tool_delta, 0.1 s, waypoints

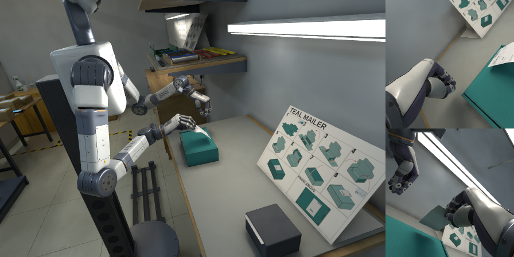R -53 449 918, 87 46 16, 45 -89 9, 0, tips 15 43 123, 21 53 125, 4 54 125, -12 47 120, -27 50 109. L 14 473 1087, 8 99 -15, -97 11 23, 0, tips 15 -41 124, 21 -51 126, 4 -50 125, -12 -51 121, -27 -53 110. Base. Camera 1540, -5 45 89, 99 11 0

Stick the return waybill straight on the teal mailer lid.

R516499502500501500501t502515494i499489495m501496498r500500500l500500500 L501500500500501501500t501496499i500504499m500500500r500499500l500499500 B500500500
